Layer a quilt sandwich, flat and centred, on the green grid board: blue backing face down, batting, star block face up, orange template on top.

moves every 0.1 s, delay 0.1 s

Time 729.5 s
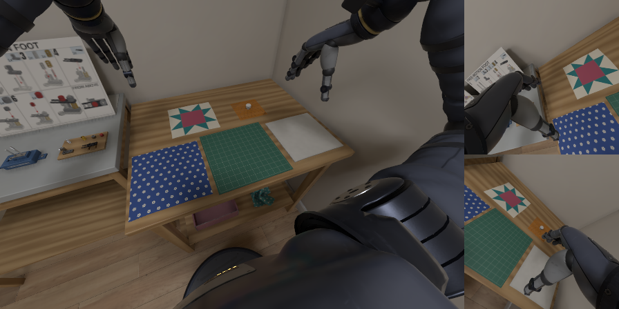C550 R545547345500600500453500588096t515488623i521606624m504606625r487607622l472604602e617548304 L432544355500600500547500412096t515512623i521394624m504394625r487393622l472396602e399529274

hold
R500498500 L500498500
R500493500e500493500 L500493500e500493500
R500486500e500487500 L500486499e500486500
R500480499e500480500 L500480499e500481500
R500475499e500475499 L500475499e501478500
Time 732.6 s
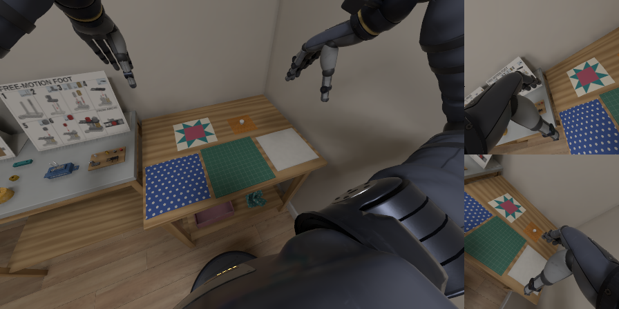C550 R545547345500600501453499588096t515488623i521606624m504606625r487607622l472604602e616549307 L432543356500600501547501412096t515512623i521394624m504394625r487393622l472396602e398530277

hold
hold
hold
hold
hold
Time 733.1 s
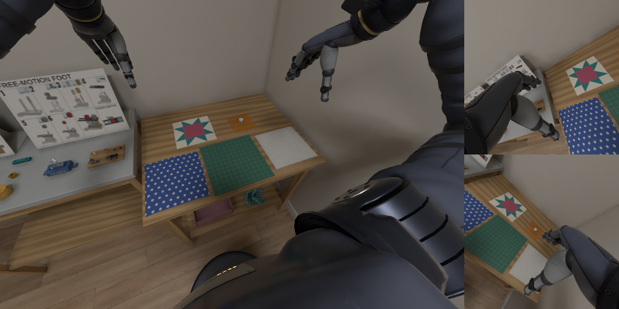C550 R545548345500600500453500588096t515488623i521606624m504606625r487607622l472604602e617549304 L432545355500600500547500412096t515512623i521394624m504394625r487393622l472396602e399529274

hold
hold
hold
hold
hold
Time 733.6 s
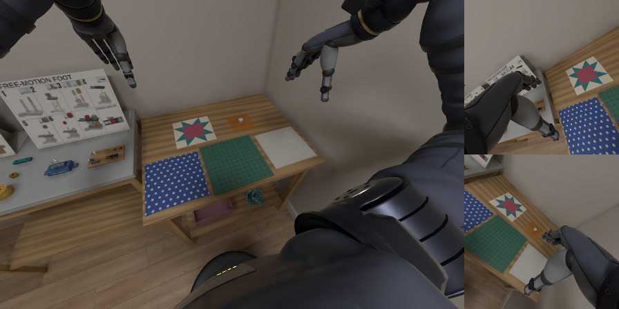C551 R545548345500600500453500588096t515488623i521606624m504606625r487607622l472604602e617549304 L432545355500600500547500412096t515512623i521394624m504394625r487393622l472396602e399529274

R501501500
R500508505499501500500
R500517511498503500500
R500526515497504500500
R499535517497504500500e495528506
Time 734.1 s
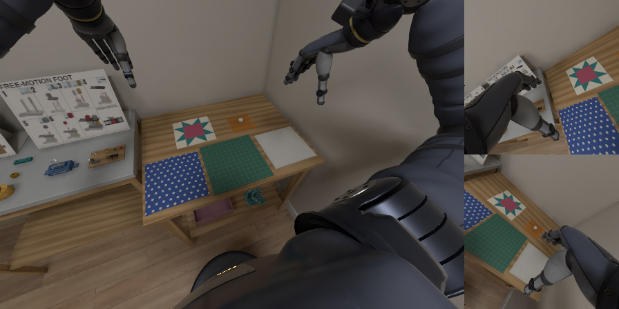C550 R545554349500600497457503590096t515488623i521606624m504606625r487607622l472604602e616553305 L432544355500600500547500412096t515512623i521394624m504394625r487393622l472396602e399529274

R496544518496504500500e492537508
R492553518496504500500e490539506
R487561516495504499500e487542505
R481566512495503498500e482545506
R474568506496501497500e478548505
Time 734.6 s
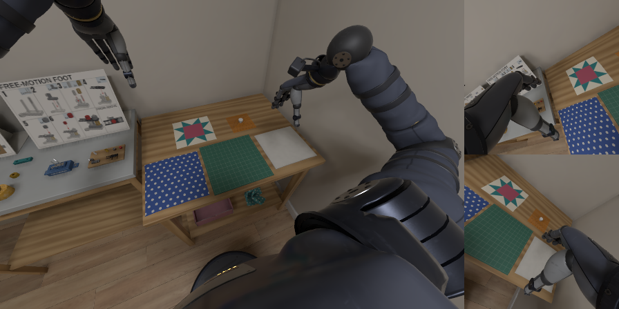C550 R540584357501599488463512592096t515488623i521606624m504606625r487607622l472604602e610575309 L432544355500600500547500412096t515512623i521394624m504394625r487393622l472396602e399529274

R467569499497499497500e474549503
R460567491498497498500e471548500
R454562484500495498500e469545498
R450554478501493498500e466542497
R448546474502492499500e465538495
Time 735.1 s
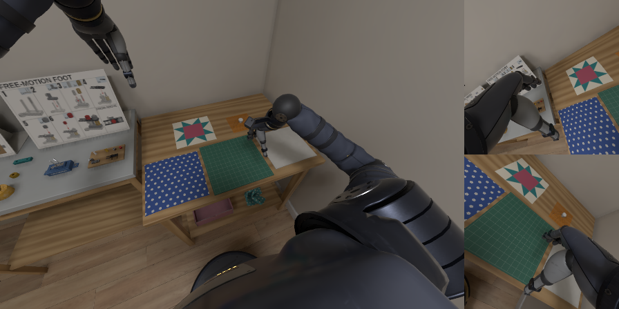C550 R518619352507599485457517589096t515488623i521606624m504606625r487607622l472604602e593600309 L432544355500600500547500412096t515512623i521394624m504394625r487393622l472396602e399529274

R449537471502492501500e466533494
R452529469503492502500e468528493
R456521470504492502500e471524493
R462514473504493502500
R469509477503494502500
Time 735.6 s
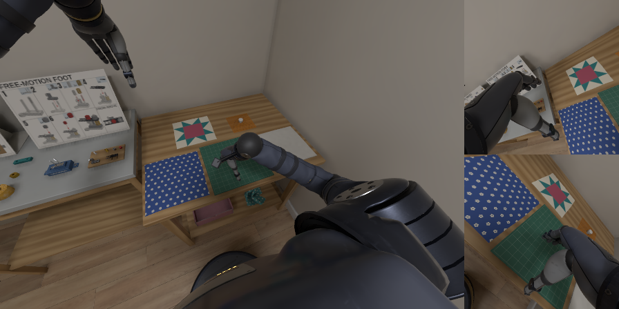C550 R493633337507599491445511583096t515488623i521606624m504606625r487607622l472604602e577614306 L432544355500600500547500412096t515512623i521394624m504394625r487393622l472396602e399529274

R477506482502495502500
R486503489501497502500
R494501495
hold
hold
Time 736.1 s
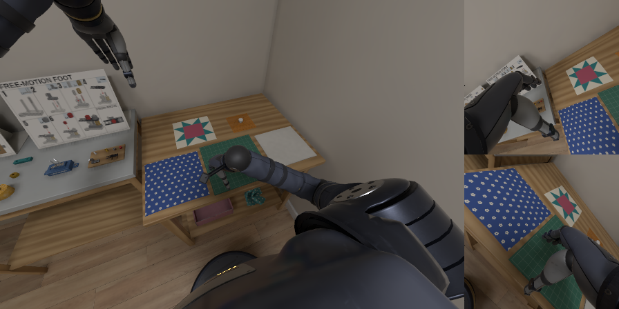C550 R486635332505600494440508580096t515488623i521606624m504606625r487607622l472604602e572617304 L432544355500600500547500412096t515512623i521394624m504394625r487393622l472396602e399529274

R499501500t500501500i500499500m500499500r500499500l500499500 L499508496500501500500t500499500i500501500m500501500r500501500l500501500
R497501499t500505502i500497501r500496500l500498501 L497518491t500495501i500503501r500504500l500502501
R494502498t500502501m500497500r500497500 L495527486499502500500t500498501m500503500r500503500
R493503497t500510503i500494502r500496500l500497502 L494533483499503499500t500490502i500507501r500505500l500503502
R492504497t500518503i500490502m500496500r500497500 L494537482499503499500t500484503i500509502m500504501r500503500
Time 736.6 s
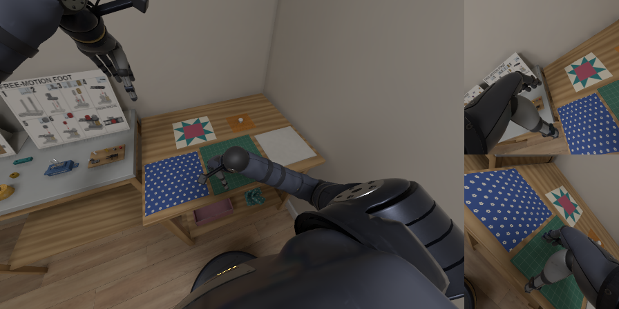C550 R484636331505600493440508580095t515493625i521602625m504604625r488603622l472602603e570618304 L430555350500600499544499410094t515507624i521399626m504396625r488397622l472398603e392537271

R492504497t500504500i500496500m500495500r500495500l500499501 L494538482499503499500t500497500i500504500m500505500r500505500l500501501
R493503497i500499499m500495500l500497501 L495538482499504500500t500503499l500503501e481522484
R493503497t500498499m500498500r500495500l500496502 L495538481499503500500t500503498i500501499m500504499r500505500l500504502e481519481
R492504497t501518501i500491501m500494500e493503499 L495537481499503499500t500501500i500500499m500500499r500503500
R492504497t500502500i500496500m500495500r500495500l500498501 L494537482499503499500t500491501i500504500m500503500r500505500l500503501
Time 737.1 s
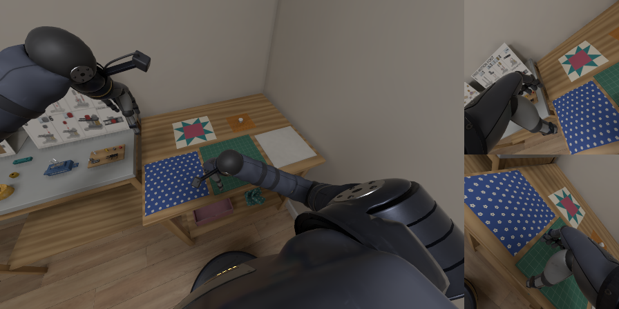C550 R480638329505600493441508580077t515504626i521594626m504597625r488596622l472596607e566620304 L427575340501600498539498408083t515502625i521405625m504402625r488404622l472404607e382548262

R492503497t500498499m500495500r500497500l500498501 L494537482499503500500t500497500i500503500m500504501r500503500l500502501
R493504496t500500499i500500499r500496500l500496502 L494539481498504500500t500494501i500504501m500503501r500504500l500503501
R493503497t501520499i500490501m500494500r500497500 L494537482499504499500t500481500i500512501m500507500r500503500
R493503497t500501499i500497500r500495500l500496501 L494537482499503499500t500499499i500504500m500505500r500505500l500503501
R492504497t499496499i500501499m500499500 L494538481499503500500m500505499
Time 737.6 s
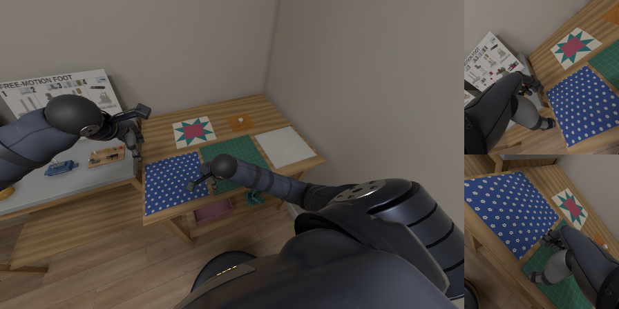C550 R476640328505600493440508580057t516515625i521586626m504589625r488590622l472591609e563621303 L424596330502600496533496406059t515487626i521415626m504410625r488410622l472409608e375560251

R492504497t500501499i500498499m500496500r500495500l500496501 L495538481499503500500t500504499i500501499m500505500r500505500l500505501
R493503497t500499500i500499500r500497500 L495537482499503500500m500505500
R493503497t500505500i500497500m500498500r500495500l500495500 L494537482499503500500t500489500i500504500m500503500r500504500l500504500
R492504497t501516498i500491499m500495499 L494538481499503499500t501475497i500512499m500507499r500503500e494512478
R492504497t500503500i500496500m500495500r500495500l500496500 L494538481499503499500t500497500i500505500m500505500r500505500l500504500e495512478
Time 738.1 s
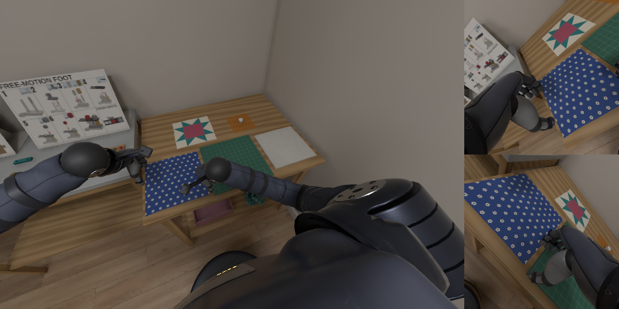C550 R472642326505600493440508580052t516517624i521583625m504585625r488583622l472584609e559622302 L421617320502600494527494404048t516481624i521420625m504417625r488417622l472415609e371570239

R493503497i500496500m500495500 L494537482499503500500t499504500m500505500e496514478
R493504497t499499500i500498500m500500501r500495500l500495500 L495538482499503500500t499507501i500500501r500503500l500503500e497514479
R492504497t500512499i500493500m500499500 L495538481500503500500t500498500i500502500m500499500r500503500l500503500
R493505497t500502500i500495500m500495500r500496500l500496500 L495538482500503500500t501488498i500506499m500501500r500505500l500505500
R493509497 L495539484499503500500t500498500i500502500m500500501
